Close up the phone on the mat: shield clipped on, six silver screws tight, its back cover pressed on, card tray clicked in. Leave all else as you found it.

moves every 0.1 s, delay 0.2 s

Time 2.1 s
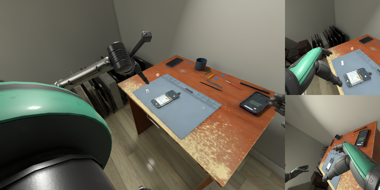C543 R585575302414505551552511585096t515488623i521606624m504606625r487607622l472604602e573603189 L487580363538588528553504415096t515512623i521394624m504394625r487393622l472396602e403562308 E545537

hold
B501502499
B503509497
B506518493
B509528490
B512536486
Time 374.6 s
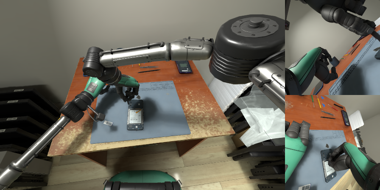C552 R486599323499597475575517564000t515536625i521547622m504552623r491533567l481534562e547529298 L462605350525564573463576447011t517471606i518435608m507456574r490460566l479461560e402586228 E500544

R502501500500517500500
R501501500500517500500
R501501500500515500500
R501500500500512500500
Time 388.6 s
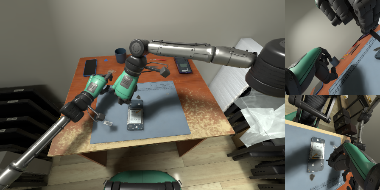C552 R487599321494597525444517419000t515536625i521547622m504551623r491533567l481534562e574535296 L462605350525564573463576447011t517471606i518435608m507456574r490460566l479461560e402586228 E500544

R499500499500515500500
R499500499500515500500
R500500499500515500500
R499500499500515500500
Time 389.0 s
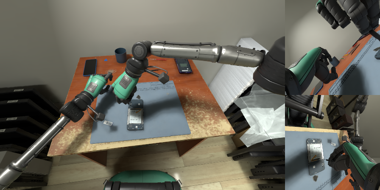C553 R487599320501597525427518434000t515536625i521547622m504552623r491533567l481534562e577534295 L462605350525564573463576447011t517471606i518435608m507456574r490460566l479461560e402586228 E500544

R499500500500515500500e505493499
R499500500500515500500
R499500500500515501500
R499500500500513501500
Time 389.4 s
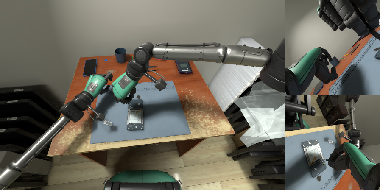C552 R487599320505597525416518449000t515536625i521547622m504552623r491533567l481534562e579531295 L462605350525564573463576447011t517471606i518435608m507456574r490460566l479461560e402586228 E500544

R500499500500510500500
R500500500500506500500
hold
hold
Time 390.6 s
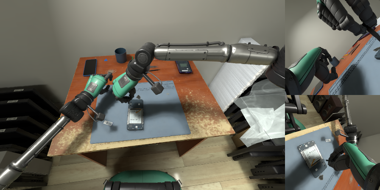C552 R487598320506597524413517453000t515536625i521547622m504552623r491533567l481534562e580531295 L462605350525564573463576447011t517471606i518435608m507456574r490460566l479461560e402586228 E500544

R502500501500460500500
R503501501500457500500
R502500502500457500500e474504505
R501499502500462500500
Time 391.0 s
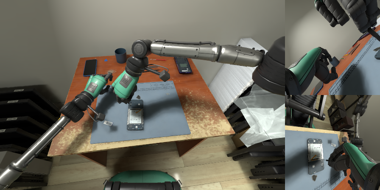C552 R487598321493597524448517417000t515536625i521547622m504552623r491533567l481534562e574535296 L462605350525564573463576447011t517471606i518435608m507456574r490460566l479461560e402586228 E500544

R501499502501470500500
hold
R500501500500498500500
R500501500500506499500
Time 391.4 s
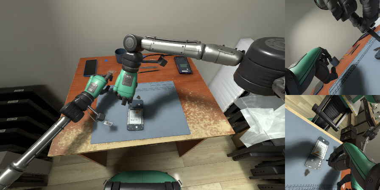C552 R487599321484597520486517403000t515536625i521547622m504552623r491533567l481534562e566536297 L462606350525564573463576447011t517471606i518435608m507456574r490460566l479461560e403586228 E500544

R500501499500508499500
R500501499500507500500
R500501499500506500500
R500500500500504500500
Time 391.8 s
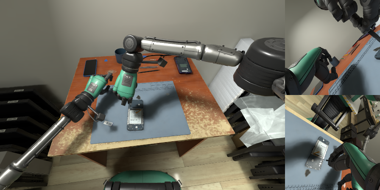C552 R487599321486597521477517404000t515536625i521547622m504552623r491533567l481534562e567536297 L462606350525564573463576447011t517471606i518435608m507456574r490460566l479461560e402586228 E500544

hold
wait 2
R500500499500501500500
R500500499500503500500
hold
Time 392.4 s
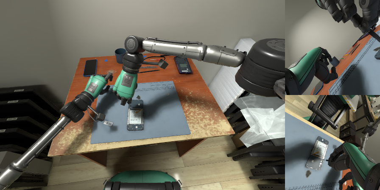C552 R487599321487597521474517405000t515536625i521547622m504552623r491533567l481534562e568536297 L462606350525564573463576447011t517471606i518435608m507456574r490460566l479461560e402586228 E500544

R500500500500502500500
hold
hold
R500500500
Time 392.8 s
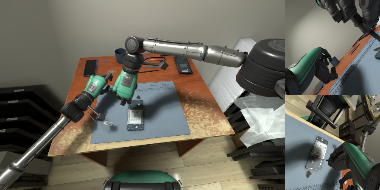C552 R487599321488597522471517406000t515536625i521547622m504552623r491533567l481534562e569536297 L462606350525564573463576447011t517471606i518435608m507456574r490460566l479461560e402586228 E500544

hold
hold
hold
hold
R500500500e500497501
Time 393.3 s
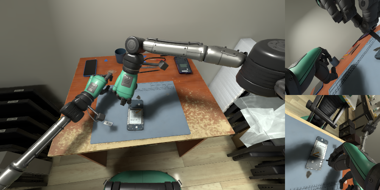C552 R487599321488597522471517406000t515536625i521547622m504552623r491533567l481534562e568536297 L462606350525564573463576447011t517471606i518435608m507456574r490460566l479461560e402586228 E500544

R501501500e501497501
hold
hold
hold
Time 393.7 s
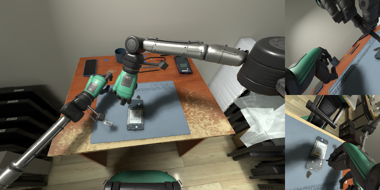C552 R487599321488597521471517406000t515536625i521547622m504552623r491533567l481534562e569535297 L462605350525564573463576446011t517471606i518435608m507456574r490460566l479461560e402586228 E500544

hold
R500501500500503500500
R500501500500506500500
hold
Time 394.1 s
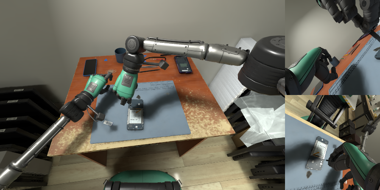C552 R487599321488597522468517407000t515536625i521547622m504551623r491533567l481534562e569535297 L462605350525564573463576447011t517471606i518435608m507456574r490460566l479461560e402586228 E500544

R500500500500502500500
hold
hold
R500500499500505500500
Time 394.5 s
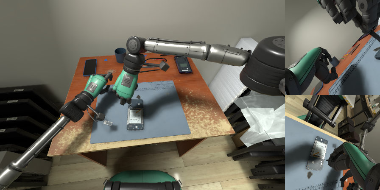C552 R487599321489597522466517408000t515536625i521547622m504552623r491533567l481534562e570535297 L462605350525564573463576447011t517471606i518435608m507456574r490460566l479461560e402586228 E500544

R500500499500511500500
R499500499500514500500
R499501499500513500500
R499501500500508500500
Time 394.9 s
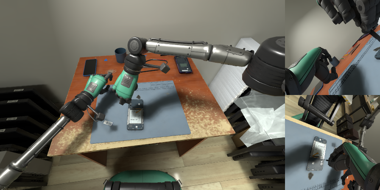C553 R487599321492597524455517412000t515536625i521547622m504552623r491533567l481534562e572535296 L462605350525564573463576447011t517471606i518435608m507456574r490460566l479461560e402586228 E500544

R500500500
hold
hold
hold
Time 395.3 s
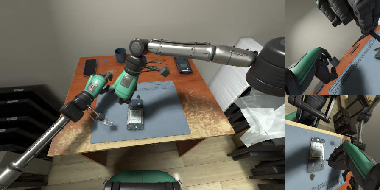C552 R487599321493597524449517416000t515536625i521547622m504552623r491533567l481534562e573535296 L462605350525564573463576447011t517471606i518435608m507456574r490460566l479461560e402586228 E500544

R500500500500505500500
R499500499500510500500e505496499
R499500499500514500500
R500501499500514500500
R500501499500514500500
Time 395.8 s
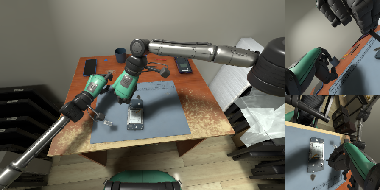C553 R487599321495597525442517421000t515536625i521547622m504552623r491533567l481534562e575534296 L462605350525564573463576447011t517471606i518435608m507456574r490460566l479461560e402586228 E500544

R499500500500512500500
R499500500500508500500
hold
hold
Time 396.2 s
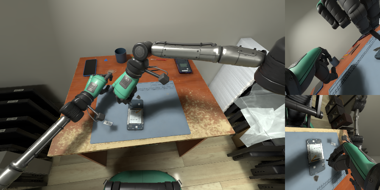C552 R487599321500597525428518433000t515536625i521547622m504552623r491533567l481534562e577534295 L462605350525564573463576447011t517471606i518435608m507456574r490460566l479461560e402586228 E500544

hold
R500499500500501500500
R500497500
R500497500500498500500
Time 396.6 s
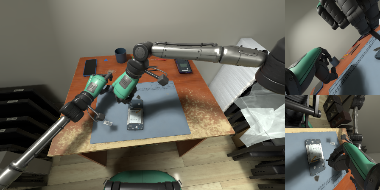C552 R487599320501597525427517434000t515536625i521547622m504552623r491533567l481534562e577533295 L462605350525564573463576447011t517471606i518435608m507456574r490460566l479461560e402586228 E500544

R500497500500492501500
R500498500500484500500e493500502
R501498500500477500500
R502499502500469500500
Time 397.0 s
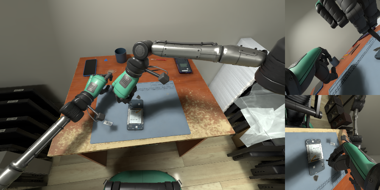C552 R487598320497597525434517427000t515536625i521547622m504552623r491533567l481534562e576534296 L462605350525564573463576447011t517471606i518435608m507456574r490460566l479461560e402586228 E500544

R502500502500463500500
R502500502500465500500e477501504
R501500501500472500500
hold
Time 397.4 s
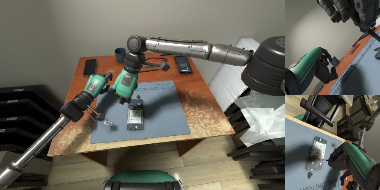C553 R487598321486597521473517405000t515536625i521547622m504552623r491533567l481534562e568535297 L462605350525564573463576447011t517471606i518435608m507456574r490460566l479461560e402586228 E500544

R500501499500498500500
R500501500500506500500
R500501500500508500500
R500501500500507499500
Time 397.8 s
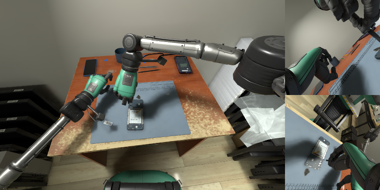C552 R487598321485597520482517403000t515536625i521547622m504552623r491533567l481534562e567535297 L462605350525564573463576447011t517471606i518435608m507456574r490460566l479461560e402586228 E500544

R500500499500506500500
R500500499500504500500
hold
hold
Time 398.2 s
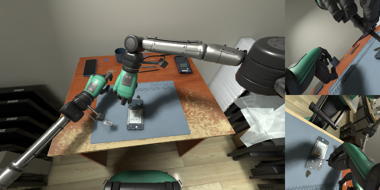C552 R487599321487597521474517405000t515536625i521547622m504552623r491533567l481534562e568536297 L462605350525564573463576447011t517471606i518435608m507456574r490460566l479461560e402586228 E500544

R499500500500501500500
R499499500500503500500
hold
R500500500501502500500
hold
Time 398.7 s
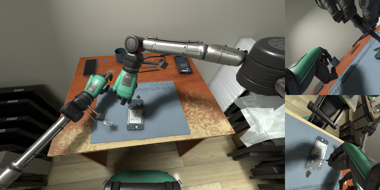C552 R487599321487597521472517406000t515536625i521547622m504552623r491533567l481534562e568536297 L462605350525564573463576447011t517471606i518435608m507456574r490460566l479461560e402586228 E500544

hold
R500500499
hold
hold
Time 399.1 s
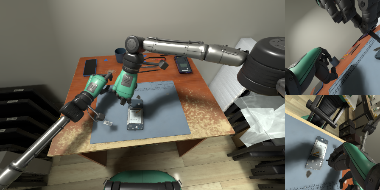C552 R487599321488597522471518406000t515536625i521547622m504552623r491533567l481534562e569535297 L462605350525564573463576447011t517471606i518435608m507456574r490460566l479461560e402586228 E500544

hold
hold
R500499500
hold
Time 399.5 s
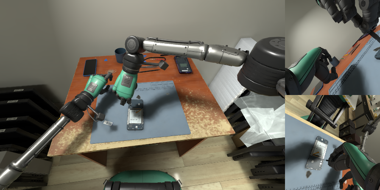C552 R487599321487597522471518406000t515536625i521547622m504552623r491533567l481534562e569536297 L462605350525564573463576447011t517471606i518435608m507456574r490460566l479461560e402586228 E500544

R500499500500501500500
R500499500500503500500
hold
R500500500500502500500
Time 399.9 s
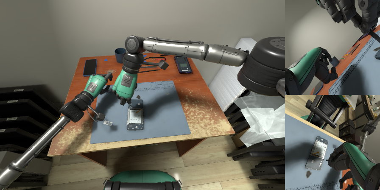C552 R487599321488597522469518407000t515536625i521547622m504552623r491533567l481534562e569535297 L462605350525564573463576447011t517471606i518435608m507456574r490460566l479461560e402586228 E500544

hold
hold
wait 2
R501499499
R500499499500501500500
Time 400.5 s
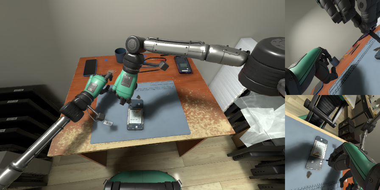C552 R487599321488597522468518407000t515536625i521547622m504552623r491533567l481534562e569536297 L462605350525564573463576447011t517471606i518435608m507456574r490460566l479461560e402586228 E500544

R500499500500503500500
hold
R500500500500502500500
R500501499
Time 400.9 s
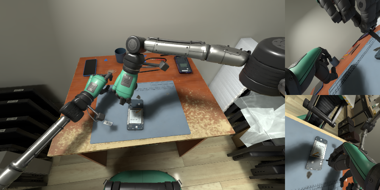C552 R487599321489597523465518408000t515536625i521547622m504552623r491533567l481534562e570535297 L462605350525564573463576447011t517471606i518435608m507456574r490460566l479461560e402586228 E500544

hold
hold
hold
R500500500
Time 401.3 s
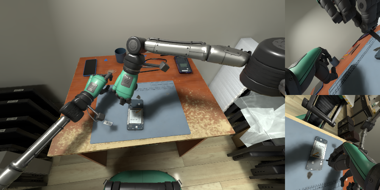C552 R487599321489597523464518408000t515536625i521547622m504552623r491533567l481534562e570536297 L462605350525564573463576447011t517471606i518435608m507456574r490460566l479461560e402586228 E500544

R500501500
hold
R500501500
R500501500500504500500e501497500
R500501500499508500500
R500500500499511500500
R500500499500513500500
R500500499500515500500
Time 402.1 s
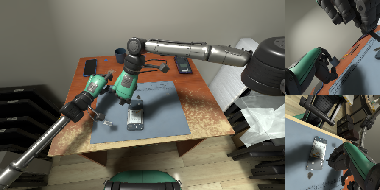C552 R487599321491597523458517411000t515536625i521547622m504551623r491533567l481534562e571535296 L462605350525564573463576447011t517471606i518435608m507456574r490460566l479461560e402586228 E500544

R499500500500516500500
R499500500500516500500
R499500500500515500500e508495499
R499500499500515500500
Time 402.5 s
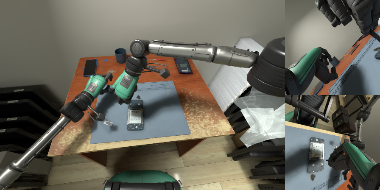C552 R487599321496597524441517421000t515536625i521547622m504551623r491533567l481534562e575535296 L462605350525564573463576447011t517471606i518435608m507456574r490460566l479461560e402586228 E500544

R499500499500515500500
R500500499500515500500
R499501499500515500500
R499500500500515500500
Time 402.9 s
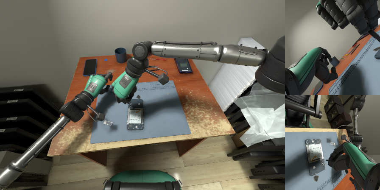C553 R487599320501597525425517436000t515536625i521547622m504552623r491533567l481534562e578533295 L462605350525564573463576447011t517471606i518435608m507456574r490460566l479461560e402586228 E500544

R499500500500515500500
R500500500500515500500e504492499
R499500500500514500500
R499500500500513500500
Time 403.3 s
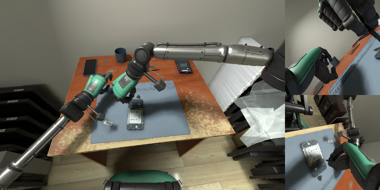C552 R487599320507597524412517455000t515536625i521547622m504551623r491533567l481534562e579531295 L462605350525564573463576447011t517471606i518435608m507456574r490460566l479461560e402586228 E500544

R499501499500510501500
R500500500
R500500500500502500500
hold
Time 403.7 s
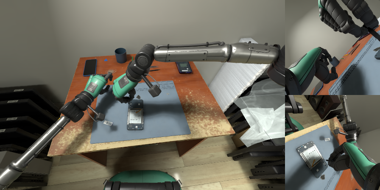C552 R487599320510597523407517468000t515536625i521547622m504551623r491533567l481534562e580529295 L462605350525564573463576447011t517471606i518435608m507456574r490460566l479461560e402586228 E500544

hold
R500500500500504500500
R500500500500509500500
R500500500500514500500
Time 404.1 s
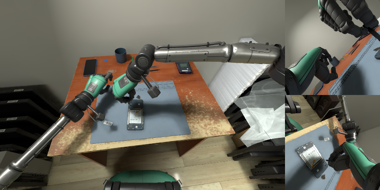C552 R487599320511597522406517470000t515536625i521547622m504552623r491533567l481534562e580529295 L462605350525564573463576447011t517471606i518435608m507456574r490460566l479461560e402586228 E500544

R499500500500517500500e499490500
R498500500500519500500
R498500500500519500500
R499501500500519500500
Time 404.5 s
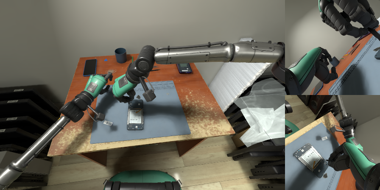C552 R487599320515597520402517488000t515536625i521547622m504552623r491533567l481534562e580525294 L462605350525564573463576447011t517471606i518435608m507456574r490460566l479461560e402586228 E500544

R499500501500519500500
R499500500500519500500
R499500500500519500500
R499500500500519500500e494496502
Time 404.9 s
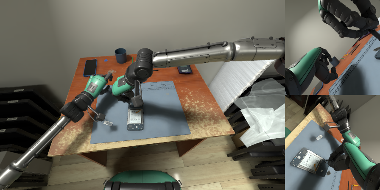C552 R486600320520597515403517518000t515536625i521547622m504552623r491533567l481534562e579524295 L462606350525564573463576447011t517471606i518435608m507456574r490460566l479461560e402586228 E500544

R499500500500519500500
R499500501500519500500
R499500501500519500500
R499501501500519500500
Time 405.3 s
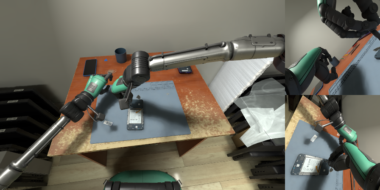C552 R486599320523597510410517539000t515536625i521547622m504552623r491533567l481534562e577523296 L462605350525564573463576446011t517471606i518435608m507456574r490460566l479461560e402586228 E500544

R499500501500519500500
R499500501500519500500
R499500501500519500500e489498502
R499501501500519500500
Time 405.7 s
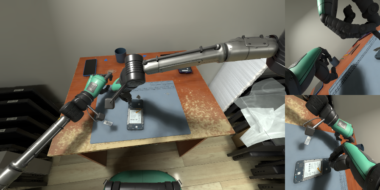C552 R486599320525597502425517564000t515536625i521547622m504552623r491533567l481534562e574524296 L462605350525564573463576447011t517471606i518435608m507456574r490460566l479461560e402586228 E500544

R499500501500518500500
R499501501500518500500
R500500501500518499500
R500500501500516499500
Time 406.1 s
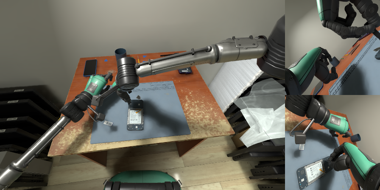C552 R485600321524597496444517581000t515536625i521547622m504552623r491533567l481534562e569524297 L462606350525564573463576447011t517471606i518435608m507456574r490460566l479461560e402586228 E500544

R500500500500513500500
hold
R500500500500503500500
hold
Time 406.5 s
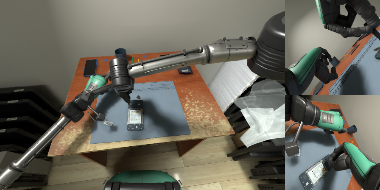C552 R485600321523597492460517590000t515536625i521547622m504552623r491533567l481534562e566525298 L462605350525564573463576447011t517471606i518435608m507456574r490460566l479461560e402586228 E500544

hold
hold
R500500500500504500500
R501501500500509500500
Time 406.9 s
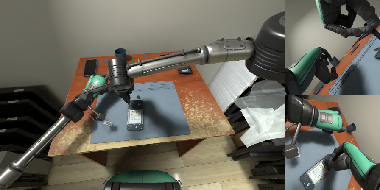C552 R485600321524597492461517590000t515536625i521547622m504552623r491533567l481534562e566525298 L462605350525564573463576447011t517471606i518435608m507456574r490460566l479461560e402586228 E500544

R501501501500514500500e491499501
R500500501500517500500
R500500502500519500500
R500500501500519500500
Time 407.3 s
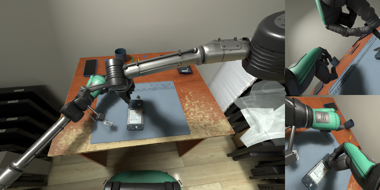C552 R485600321521597487480517596000t515536625i521546622m504552623r491533567l481534562e563525298 L462605350525564573463576447011t517471606i518435608m507456574r490460566l479461560e402586228 E500544

R501500501500520500500
R500500501500520500500
R500500501500519500500
R500500501499519500500e488502500
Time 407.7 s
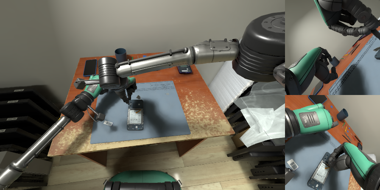C552 R485599322517597482503517598000t515536625i521547622m504552623r491533567l481534562e559527298 L462605350525564573463576447011t517471606i518435608m507456574r490460566l479461560e402586228 E500544

R501500501499519500500
R501500502500519499500
R501501501500519499500
R501501501500519500500
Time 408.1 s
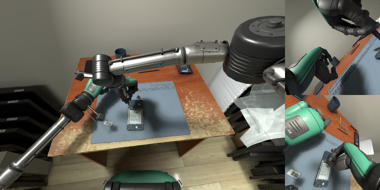C552 R485600322512597478529518594000t515536625i521547622m504552623r491533567l481534562e555528298 L462606350525564573463576447011t517471606i518435608m507456574r490460566l479461560e402586228 E500544

R501500500500519500500
R501500501500519500500
R501500500500519500500
R501500501500519500500e493502499
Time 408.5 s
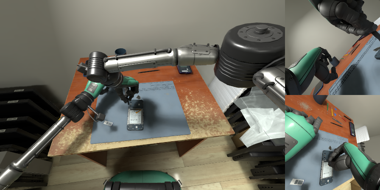C552 R485600323505597475556518581000t515536625i521546622m504552623r491533567l481534562e551531298 L462606350525564573463576447011t517471606i518435608m507456574r490460566l479461560e402586228 E500544

R501500501500519500500
R501500501500519499500
R501501500500519500500
R502501500500519500500e495511499
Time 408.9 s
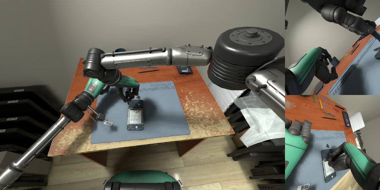C552 R485600323499597475573517566000t515536625i521547622m504552623r491533567l481534562e548532298 L462606350525564573463576447011t517471606i518435608m507456574r490460566l479461560e402586228 E500544

R502500500499519500500
R501500500499519500500
R501500501500516500500
R501500500500512500500
